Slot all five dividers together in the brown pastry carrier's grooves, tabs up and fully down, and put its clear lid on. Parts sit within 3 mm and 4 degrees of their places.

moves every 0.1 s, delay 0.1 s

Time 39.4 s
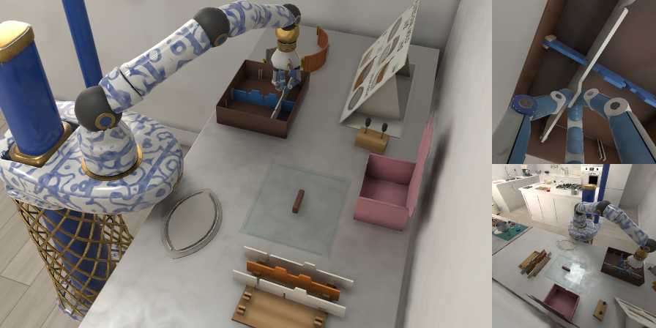C545 R532752587501600498406501534000t500490646i505504646m495504645e479664531

R500505500
R500503500
Rt500528480
R500500500
hold
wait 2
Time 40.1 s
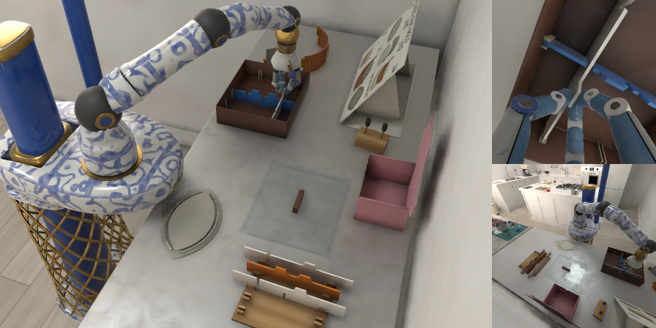C545 R532753587501600498406501534000t500490645i505504646m495504645e479665531

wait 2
R500499499t500517490i480488484m520487485
Rt500502499i498499499m502499499
R500498500t500499500i501500500m499500500
R500496500t500499500i501500500m499500500
R500489500t500499499i501500499m499500499
R500480498501501500500t500498499i501501499m498501499
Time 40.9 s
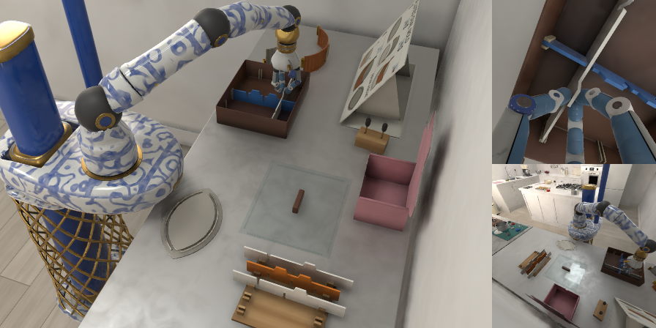C545 R532752587501600498406501534004t500488646i507505647m494506646e479664531

R500471490501503499500t500496499i505503499m495502500
R499467479501505497500t500495500i506503500m494502501
R499473464502508495500t500497501
R499482451503512494500t500500501i503501501m497501501
R499489443503514493500
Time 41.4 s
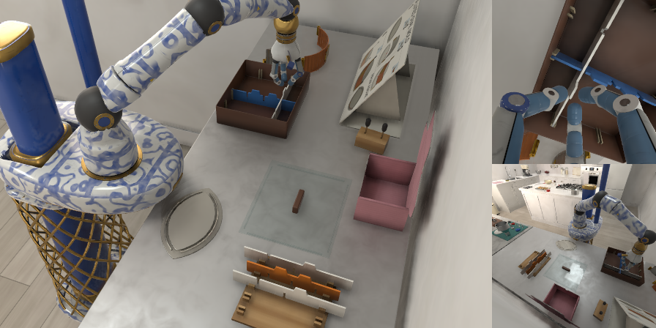C545 R532739579505600501409505542015t500483646i513508646m488508646e475649522

R498493440503514492500
R498495439504514493500m499500500
R498496439505515494500
R499497439504515494500
R499497439503514495500
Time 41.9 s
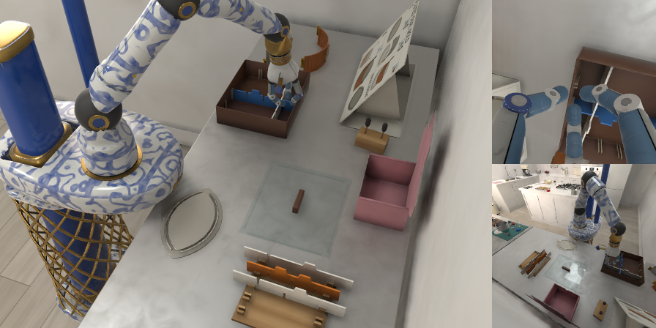C545 R532735547520598506425512565016t500484646i514508647m487508646e463629503

R499497440503514496500
R499498439503515497500
R499498440502515498500
R500499440501514498500
R500499440501514499500
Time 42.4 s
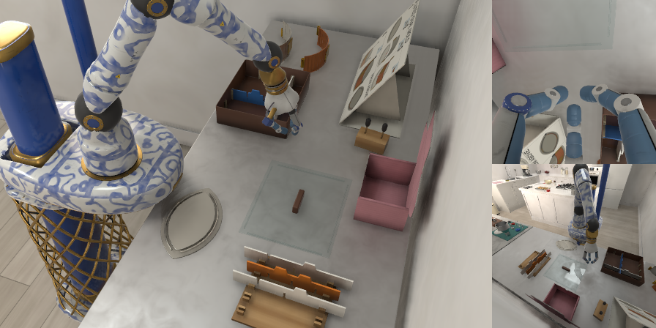C545 R532733514529595505446512583017t500484646i514508647m486508646e454622490

R500499440501515500500
R500500441500515500500
R500501441500515501500
R500501440500514502500
R500501440500514503500e504505485
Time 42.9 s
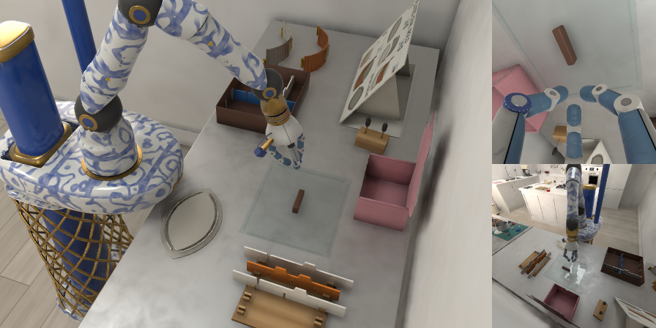C545 R533733481531595498471511595017t500484646i514508647m486508646e451621480

R500501440501515504500e507507485
R501502440501515504500e509509481
R501502440501515505500
R501503440501515506500
R501503441501515507500
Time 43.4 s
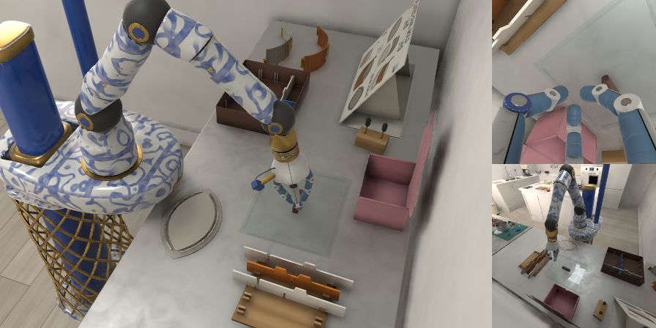C545 R533734448522597493497508600017t500484646i514508647m486508646e455625469

R501504440501515508500
R501505441500514508500
R501506443499514508500
R501510448499513507500
R501514454499511506500
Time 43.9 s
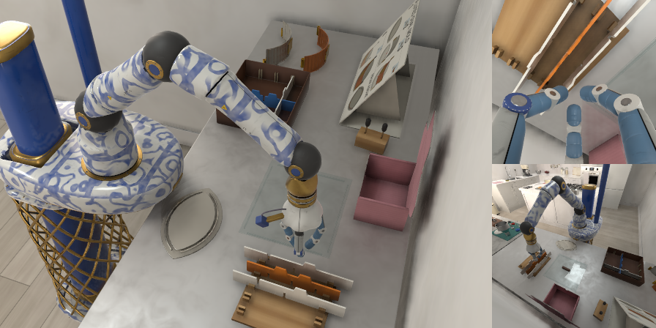C545 R533737416505599491523507597017t500484646i514508647m486508646e465638456

R501518467499508504500
R501519481499505502500
R500512492
R500504498499501500500
hold
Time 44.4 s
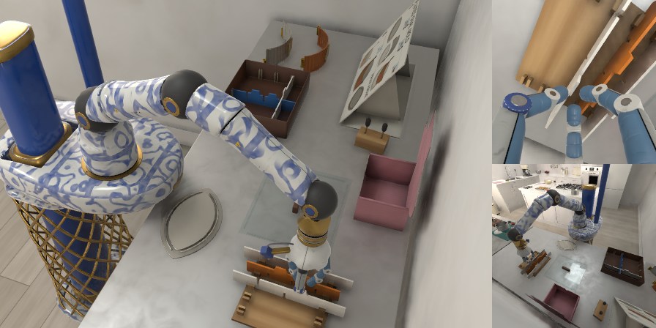C545 R533745400497600491535510593017t500484646i514508647m486508646e472652448

hold
hold
hold
R500506500m499500500
R501513500
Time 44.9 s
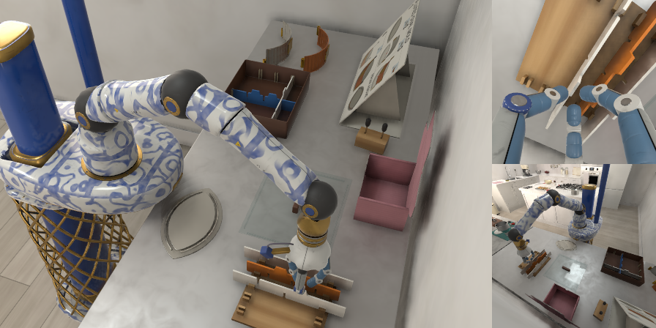C545 R533745400497599490535510593017t500484646i514508647m486508646e472652448

R501516500
R501515500
R500509500
hold
hold
